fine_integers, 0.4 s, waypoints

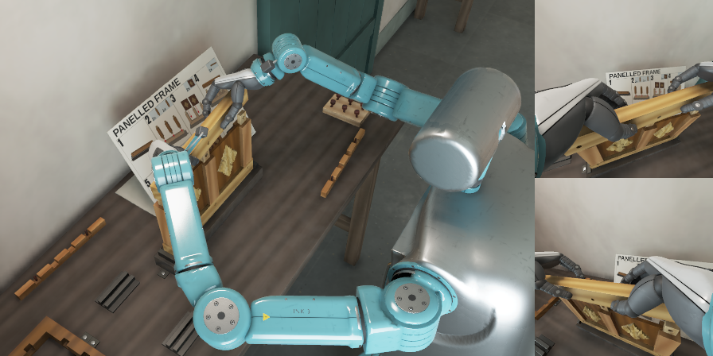R 649 -12 304, -6 74 -67, 100 4 -4, 24, tips 15 28 124, 21 66 125, 4 67 125. L 645 111 295, -5 -68 -74, -100 -3 9, 24, tips 15 -25 124, 21 -64 125, 4 -64 125. Base. Camera 25 758 1239, 35 -55 -76, -85 -53 0
64856,-1184,30396,-16949,-17323,-7068,2397,1513,2760,12447,2058,6630,12545,364,6684,12473,64506,11095,29461,18211,-17085,6173,2418,1464,-2478,12411,2072,-6378,12485,377,-6414,12529,0,0,0

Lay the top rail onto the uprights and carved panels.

64852,-1240,30026,-17324,-17126,-8140,922,1630,4108,12075,2068,5712,12306,381,6357,12396,65257,11137,29263,17753,-18110,6346,925,1441,-3762,12115,2103,-5611,12255,403,-5921,12355,3,0,1
